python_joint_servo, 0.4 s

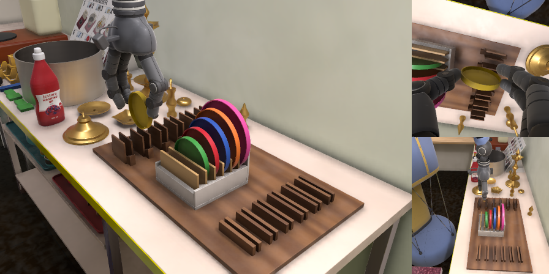R joints 114 10 -109 118 -66 14 68, 577 102 152, 0 0 -100, -62 78 0, 67, tips 0 -46 176, 15 38 177, -15 48 178. Torso joints 557. Camera 581 -655 471, 16 87 -47, 98 -18 0
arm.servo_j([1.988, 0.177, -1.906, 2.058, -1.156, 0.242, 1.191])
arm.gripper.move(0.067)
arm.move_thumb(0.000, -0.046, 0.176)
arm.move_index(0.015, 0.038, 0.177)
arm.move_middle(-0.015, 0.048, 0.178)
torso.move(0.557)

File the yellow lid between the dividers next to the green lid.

arm.servo_j([2.026, 0.321, -1.957, 2.073, -1.174, 0.269, 1.041])
arm.gripper.move(0.052)
arm.move_thumb(0.000, -0.038, 0.175)
arm.move_middle(-0.015, 0.037, 0.177)
